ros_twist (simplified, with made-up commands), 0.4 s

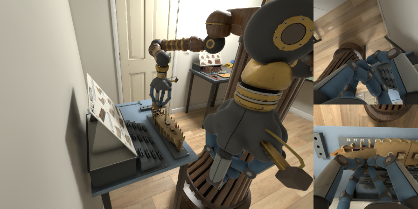R 442 -234 179, 0 -1 -100, 69 73 -1, 17, tips 0 -18 178, 19 0 177, 1 19 178, -21 -1 178. L 581 411 357, -1 0 -100, 94 35 -1, 4, tips 0 16 166, -25 0 113, -1 -7 177, 15 0 151. Base. Camera 812 544 645, -36 -80 -49, -92 39 4

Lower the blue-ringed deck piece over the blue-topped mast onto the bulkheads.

right_twist: {linear: {x: 0.000, y: -0.002, z: -0.099}, angular: {x: 0.00, y: 0.00, z: 0.00}}
right_gripper: {position: 0.002}
right_thumb: {thumb_x: 0.000, thumb_y: 0.000, thumb_z: 0.000}
right_index: {index_x: 0.000, index_y: 0.000, index_z: 0.000}
right_middle: {middle_x: 0.000, middle_y: 0.000, middle_z: 0.000}
right_ring: {ring_x: 0.000, ring_y: 0.000, ring_z: 0.000}
left_twist: {linear: {x: 0.000, y: 0.000, z: 0.000}, angular: {x: 0.00, y: 0.00, z: 0.00}}
left_gripper: {position: 0.005}
left_thumb: {thumb_x: 0.000, thumb_y: 0.002, thumb_z: 0.005}
left_index: {index_x: 0.000, index_y: 0.000, index_z: 0.000}
left_middle: {middle_x: 0.000, middle_y: 0.000, middle_z: 0.000}
left_ring: {ring_x: 0.000, ring_y: 0.000, ring_z: 0.000}
cmd_vel: {linear: {x: 0.000, y: 0.000}, angular: {z: 0.000}}
